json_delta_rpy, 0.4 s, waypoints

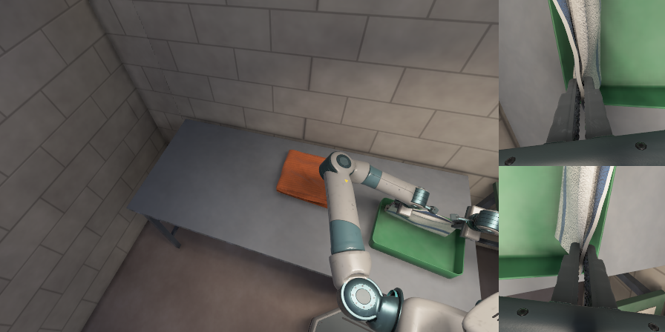R 631 -129 151, 37 0 -93, 93 -1 37, 8. L 634 106 150, 37 0 -93, -93 1 -37, 7. Base. Camera -134 386 1342, 48 33 -81, 44 -89 -10

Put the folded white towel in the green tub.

{"right": {"position": {"x": -100.7, "y": 1.2, "z": -72.4}, "rotation": {"roll": 0.1, "pitch": -4.0, "yaw": 0.0}, "grip": 0.04}, "left": {"position": {"x": -100.6, "y": 1.6, "z": -72.7}, "rotation": {"roll": 0.2, "pitch": -4.1, "yaw": 0.0}, "grip": 0.04}}
